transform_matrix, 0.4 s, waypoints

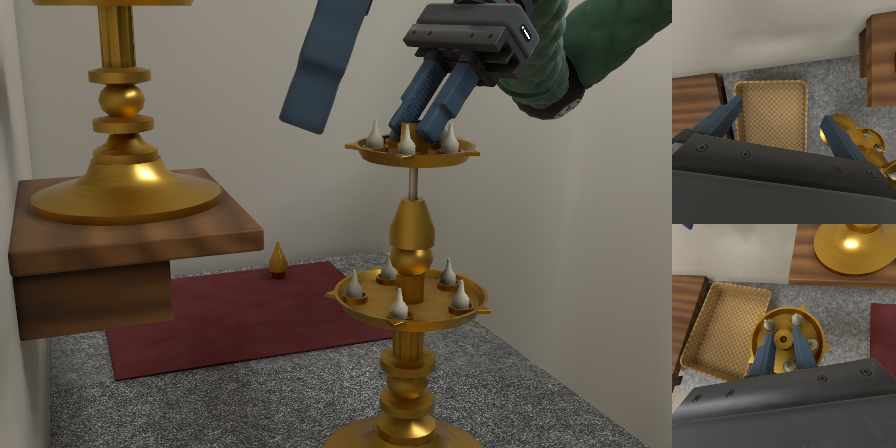R 664 -102 1104, 60 30 -74, 46 -89 0, 25. L 803 141 1154, 35 5 -93, -19 -97 -13, 110. Base. Camera 876 545 1205, -20 -94 -27, -98 21 0
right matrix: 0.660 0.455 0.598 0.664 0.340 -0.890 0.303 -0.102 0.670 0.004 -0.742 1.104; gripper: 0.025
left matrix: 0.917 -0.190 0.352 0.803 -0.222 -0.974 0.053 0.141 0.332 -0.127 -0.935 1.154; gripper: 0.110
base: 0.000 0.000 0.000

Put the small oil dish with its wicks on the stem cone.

right matrix: 0.658 0.455 0.599 0.664 0.340 -0.890 0.303 -0.103 0.672 0.004 -0.741 1.079; gripper: 0.000
left matrix: 0.916 -0.190 0.353 0.803 -0.222 -0.973 0.054 0.141 0.333 -0.128 -0.934 1.155
